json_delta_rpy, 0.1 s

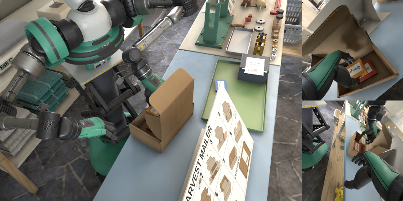R 443 -284 123, -1 0 -100, 3 100 0, 70, tips 15 4 124, 21 90 125, 4 89 125, -13 90 122, -28 92 108. L 475 -30 103, -1 0 -100, -98 -22 1, 50, tips 15 -13 124, 24 -77 125, 6 -78 125, -10 -42 56, -22 -42 51. Base. Camera 938 -422 784, -54 42 -73, 68 72 -9

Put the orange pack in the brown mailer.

{"left": {"position": {"x": 1.6, "y": 0.6, "z": -5.4}, "grip": 0.36}}
